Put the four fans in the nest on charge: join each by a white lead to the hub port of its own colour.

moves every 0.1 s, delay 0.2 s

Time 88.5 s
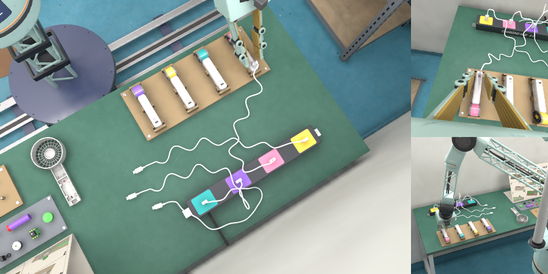C578 R535738356523588460415499448034e483550391

R497489505
R494481507500498500500
R490477506502497500500
R482476499505496501500
R475478488507494503500
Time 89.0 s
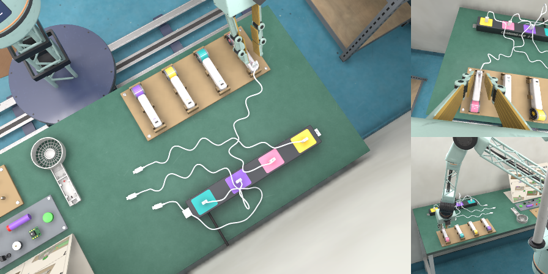C578 R533732359525589461416499446034e478542393

R472484478510493504500
R471491473511492505500
R470496470511492506500
R470498469511493505500
R471498469511493505500
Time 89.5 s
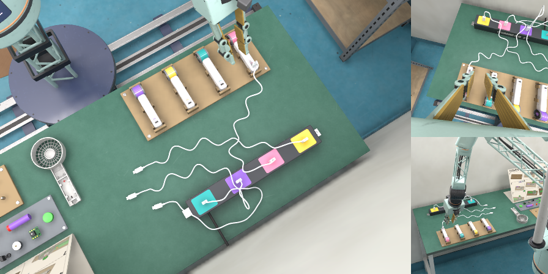C578 R519723349524594477423504436034e467528372

R471499469510493505500
R472500470509493505500
R471502470509493505500
R471501470508493506500
R472500470507492506500
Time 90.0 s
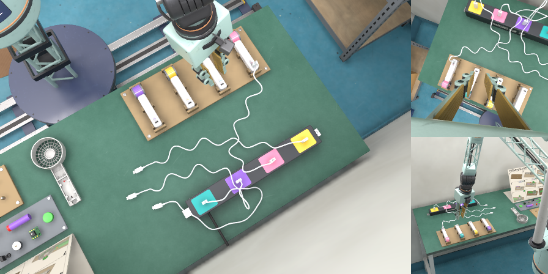C578 R504721333517598497432510427034e456525346

R473500470506491507500
R473500470505491507500
R474500469504490508500
R474500470504489508500
R475500470503489509500
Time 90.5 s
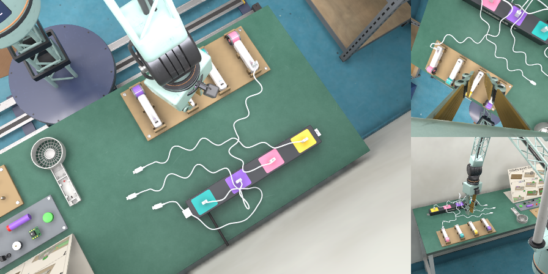C578 R489721316505599512444513418034e448527327

R475499470501488510500
R476499470500487511500
R477500471500487512500
R477501471499487513500
R478501472498486514500
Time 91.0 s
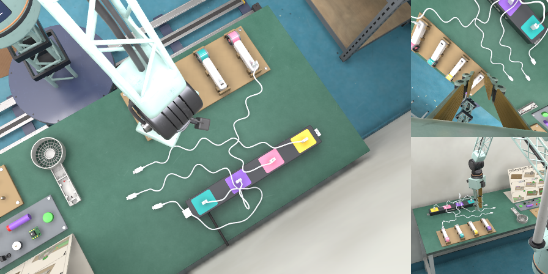C578 R475720300486598517462510408034e445533316

R480502475497486514500
R482503476496486514500
R483506478496486515500
R485510479496487515500
R488515483496487515500
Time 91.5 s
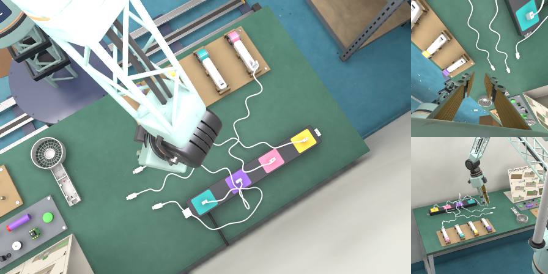C578 R462721285460591509485503401034e451543313

R491518487496487515500
R496522491496486515500
R499524496497486515500
R501525499496486514500
R503525501496486514500
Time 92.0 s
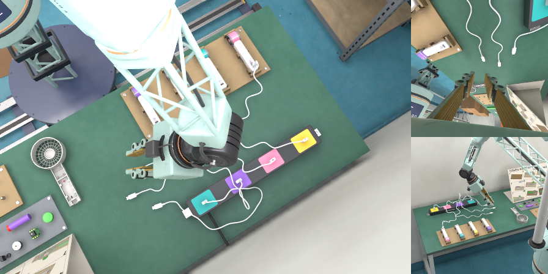C578 R457730277437577494508499400034e465563314

R504521502496485513500
R505519503495485513500
R504516504495485512500
R504515504496486512500
R504511503496489510500
